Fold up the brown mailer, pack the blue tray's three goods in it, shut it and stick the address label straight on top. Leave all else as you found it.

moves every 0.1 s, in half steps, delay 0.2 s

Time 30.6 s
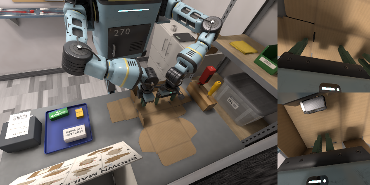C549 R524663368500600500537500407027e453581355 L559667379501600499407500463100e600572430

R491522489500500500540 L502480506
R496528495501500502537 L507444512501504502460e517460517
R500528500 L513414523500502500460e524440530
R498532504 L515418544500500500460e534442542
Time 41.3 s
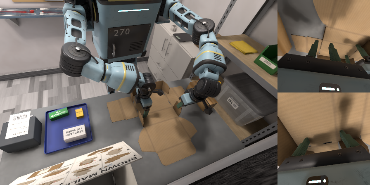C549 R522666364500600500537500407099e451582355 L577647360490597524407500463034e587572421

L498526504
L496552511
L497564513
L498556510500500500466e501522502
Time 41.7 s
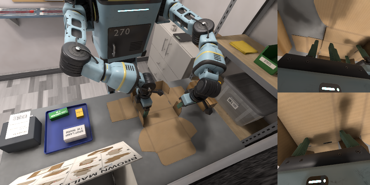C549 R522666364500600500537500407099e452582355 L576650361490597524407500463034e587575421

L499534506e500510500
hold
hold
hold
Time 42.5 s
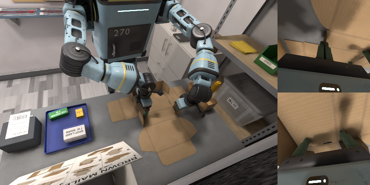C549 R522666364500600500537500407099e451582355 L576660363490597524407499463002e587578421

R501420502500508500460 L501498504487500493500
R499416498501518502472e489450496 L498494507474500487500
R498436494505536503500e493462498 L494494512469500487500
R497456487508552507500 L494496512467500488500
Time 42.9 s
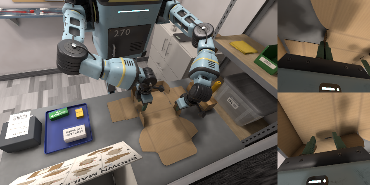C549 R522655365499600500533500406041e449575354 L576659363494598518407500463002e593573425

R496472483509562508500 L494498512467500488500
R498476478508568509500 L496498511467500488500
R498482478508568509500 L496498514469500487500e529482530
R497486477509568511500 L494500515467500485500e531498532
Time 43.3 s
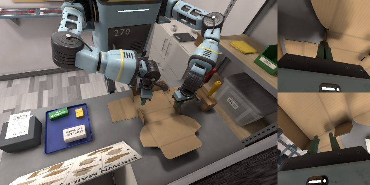C549 R521645362496600506494505400034e448571353 L575657366503600494407500463002e602564432

R499490473507568512500 L494500512466500486500e529508530
R499494470507568512500 L494502512466500486500e524510527
R499500467507568515500 L496504514466500486500e519512521
R500502464505568516500 L494504512469500487500
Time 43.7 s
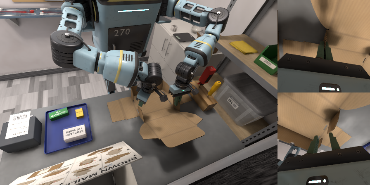C549 R520642356493599514446508416034e449571354 L574656369512595470407500463002e608564438

R500508462507566518500e519504505 L498506507481500492500
R501506463507562515500e519502505
R501504476503538510500 L502506499
R499506493501514504500
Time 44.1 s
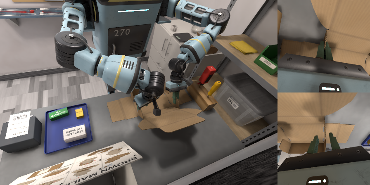C549 R520642349491597522412502453034e453571354 L572655371518587453407499464002e610566440

R500502500
hold
hold
R500502500
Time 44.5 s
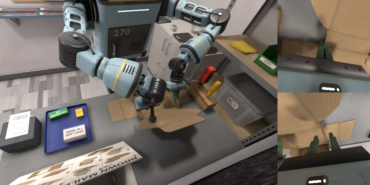C549 R520642347490597524407500464034e453572355 L572655371518587453407499464002e610566440

R498502501
R497502503
hold
hold
hold
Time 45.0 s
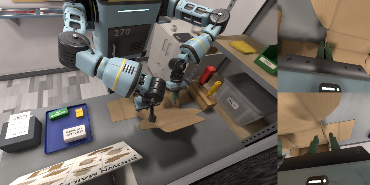C549 R520642347490597524407500464034e453572354 L572655371518587453407499464002e610566440

R498526507
R497550515
R495562519500498500500
R497554515
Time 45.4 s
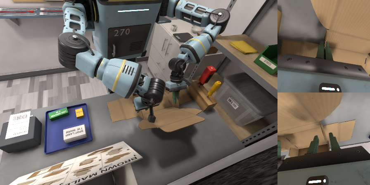C549 R519648349490597524407500464034e453574354 L572655371518587453407499464002e610566440

R498536510
hold
hold
R500500500500500500466
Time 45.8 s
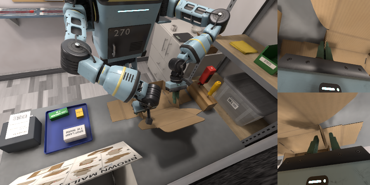C549 R519655351490597524407500463034e453578355 L572655371518587453407499464002e610566440

hold
hold
hold
hold
hold
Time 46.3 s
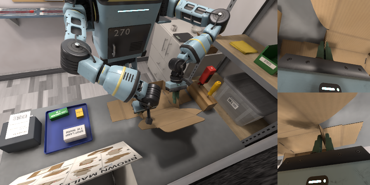C549 R519655351490597524407500463003e453578355 L572655371517587453407499464002e610566440

L504506499500498500522
hold
hold
hold
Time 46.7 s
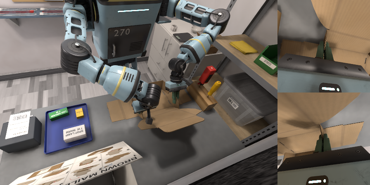C549 R519655351490596524407500463002e453579355 L572656371517587453407499464019e610566440

R500502500496500498500 L500496503
R498502504485500494500 L494472518
R498502510473500489500 L488446533499500498500
R496502514466500486500e470468491 L482446551492500493500e513468526
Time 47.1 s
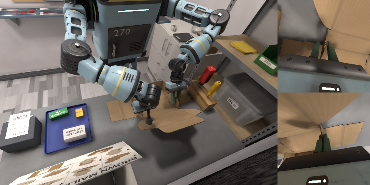C549 R519655351491597523407500463002e451578354 L572655371517587453407499463024e611565441

R495504517466500486500e475468494 L477464564485500491500e514488524
R496504514469500487500 L477492567476500489500e515520519
R496506514469500487500 L479512566470498488500
R496508514467500488500 L479520563470500488500e512578511
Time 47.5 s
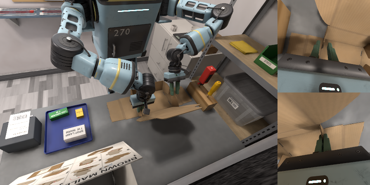C549 R518655354500600499407500463002e446572353 L568645383521582446407500464024e614562447

R496508514467500488500 L481514553473500489500e512590518
R496510514469500487500 L488508533482500494500e507564515
R494510512469500487500 L496502511e501524507
R496512511470500488500
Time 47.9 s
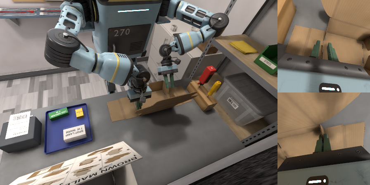C549 R517656357510596475407500463002e445570353 L564648395527567431407500463024e616578449

R498512510473500489500
R498508507481500492500
hold
hold
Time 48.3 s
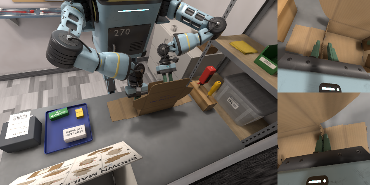C549 R516658359518587455407500463002e447572353 L564648396527566430407499463024e616578450

hold
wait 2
L498500501
hold
hold
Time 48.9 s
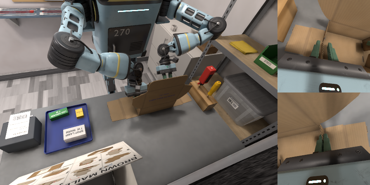C549 R516658359518587454407500463002e447572353 L564648396527566430407500463024e616578450

hold
L506510485500500500497
L509522470499502498500
L512528464
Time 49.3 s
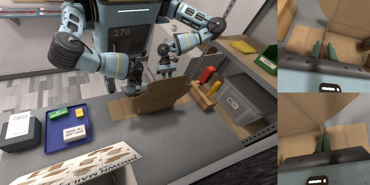C549 R516658359518587454407500463002e447572353 L564649395527566430407500463021e616579450

L514530466
L514530466
L512528470
L506518482
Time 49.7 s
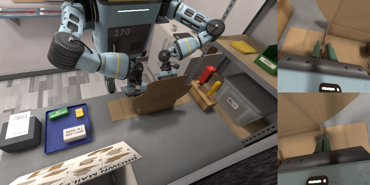C549 R516658359518587454407500463002e447572353 L567656387527566430407500464021e615582448

L502506493
hold
L500500500500500500497
hold
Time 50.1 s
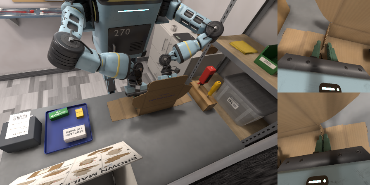C549 R516658359518587454407500463002e447572353 L568658385527566430407500464021e615583448

L500500500500500500497
hold
L500500500500500500497
hold
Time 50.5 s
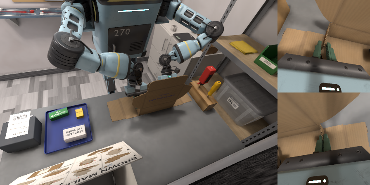C549 R516658359518587454407500463002e447572353 L568658385527566430407500464016e615583448

L500500500500500500497
hold
L500500500500500500497
hold
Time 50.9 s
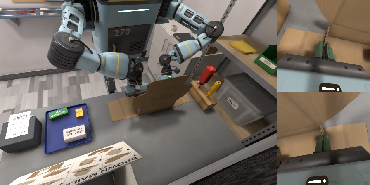C549 R516658359518587454407500463002e447572353 L568658385527566430407500464010e615583448

L500500500500500500497
hold
L503502500501500502500
L500508497509500505500
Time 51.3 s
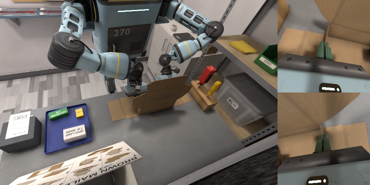C549 R517658360519587454407500462002e447572353 L567658385527566429407500464003e614583448

L501516494520498509500
L501526494526498510508
L502532493527498511500
L502532490524498511500
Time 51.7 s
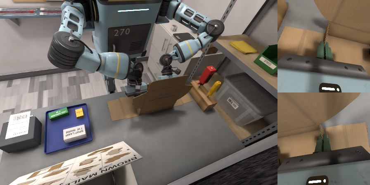C549 R516658360519586453407500463002e447573353 L567659384524573436406500465003e614581447

L498526491519500508500
L498518494511500504500
hold
hold
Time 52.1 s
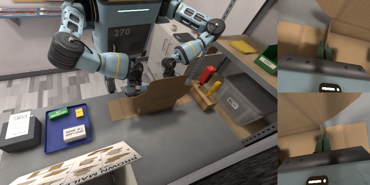C549 R516658359518587454407500463002e447573353 L567664383520583448407500464003e613579445

L499506498
hold
L501510494
L502512493
L502512493
L501510494
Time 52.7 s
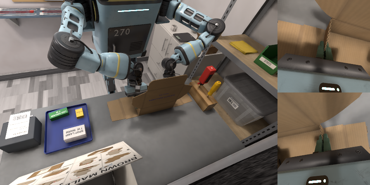C549 R516658359518587454407500463002e447573353 L567664382520583449407500464003e613579445

hold
hold
L500508497497500500490
R502502499500500500522
L500504500
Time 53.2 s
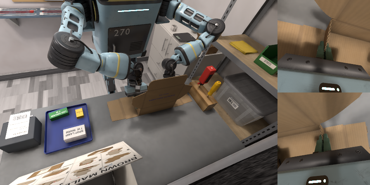C549 R516658359518587454407500463002e447573353 L567664382520584449407500464003e613579445

R498496501 L498500501
R493466516e494474499
R484438531502500499500e486454498
R462438526514500499500
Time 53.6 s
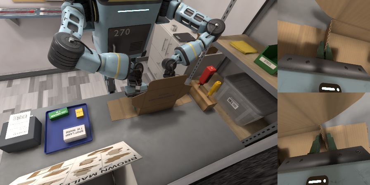C549 R516657360518587454407500463024e446571353 L567664382520583449407500464003e613579445

R438460509527498501476
R424478492534498501500 L500502500498500504500
R422492483537498498500 L500500500496500508500e508498514
R424502479539496494500 L502500499493500511500
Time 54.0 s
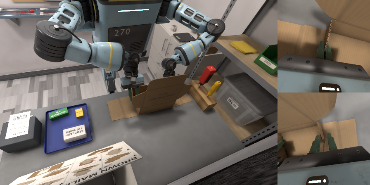C549 R506646364519592466407505462024e429563353 L567664382519583448407500464003e613579445

R423508475537496491500e375504526 L502500499493500511500
R416520470531496491500e383514533 L501502502
R414530467524496491500e396522537
R420542467513498494500e421524536
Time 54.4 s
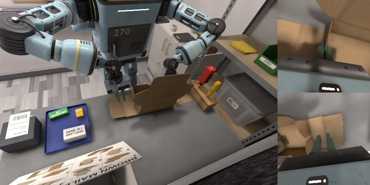C549 R489647360524597492409520464003e402564358 L568664382514583446407492464003e615580449

R432544473
R460530486
R485514494
hold
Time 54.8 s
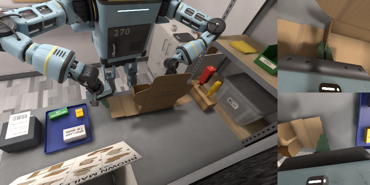C549 R473655354528596501410526465000e389568365 L567664382514583446407492464003e615579449

hold
R501500502
hold
R503510503
R506528508
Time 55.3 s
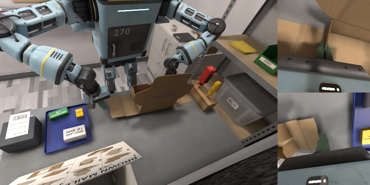C549 R473655353527596501410526464000e389569365 L567664382514583446407492464003e615579449

R508542509e514528492
R508544509e512534493
R512534508
R516516507
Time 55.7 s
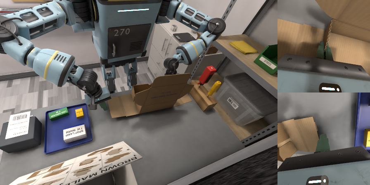C549 R474662355527596501410526464000e392573363 L567664382514583446407492464003e615579448

R515498506
R508486504
R507474502
R508466504
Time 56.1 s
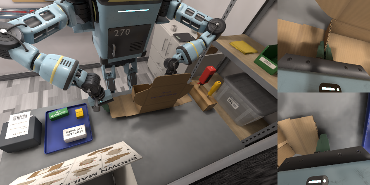C549 R477664356527596501410526464000e394574362 L567664382514583446407492464003e616580448

R512458506
R516450507502500499500
R523444510502500496500
R533442512504500492500e504476499
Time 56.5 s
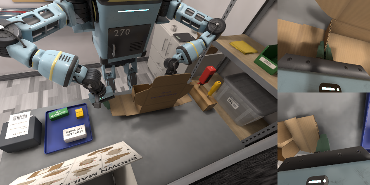C549 R479656357527596501410526465000e393571362 L568664383514583446407492464003e616579449

R541444516506498488500 L499502498500500497500
R551448518506498485500 L499502498501500494500
R557460523506498488500 L499502498502500493500
R567466526506498488500 L499502498501500492500
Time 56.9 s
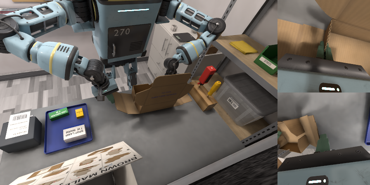C549 R486644360534594503412533465000e395567362 L568664382515583446407493464003e615579448

R574474528504498489500e554490477 L499500498499500493500
R574482528 L499500498499500496500
R567502526502500493500
R553528519506500485500 L499500498499500498500
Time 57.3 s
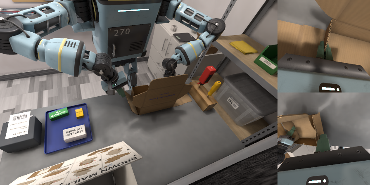C549 R500638365541591507416541465000e406565357 L567664382519584448407499464003e613579445

R526542510508498481540
R500534500506498482540
R485522491504500486540 L499500498497500500500
R482518491504500486540
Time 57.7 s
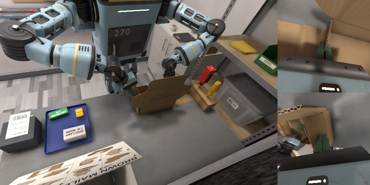C549 R509643368550586511420550466014e408572356 L567664382520584449407500464003e613579445

R482518491506498488534
R484518490504498489500
R496518498502500490500
R517520512502500496493e518508493
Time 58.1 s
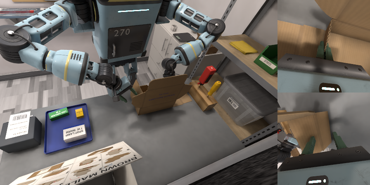C549 R505647366558580514426559467069e401576359 L567664382519583448407499464003e613579445

R535518521499500506480
R546514522494502518500
R542512520490502526500 L502500499
R542506517488502530500
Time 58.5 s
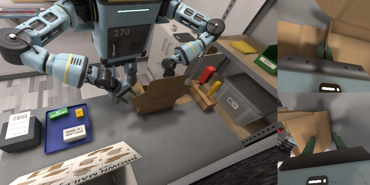C549 R509650368559580514426560468049e408577356 L567664382520584449407500464003e613579445

R530504512490502526500
R514502504494502515500
R503502500
hold
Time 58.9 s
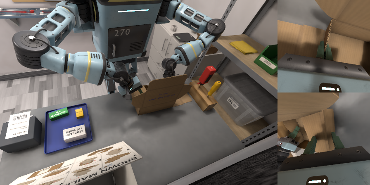C549 R517651371543590508417543465049e422574353 L567664383520584449407500464003e613579445

hold
R502508499489502512500
R502512496479504522500
R505514493474504529500e573478498
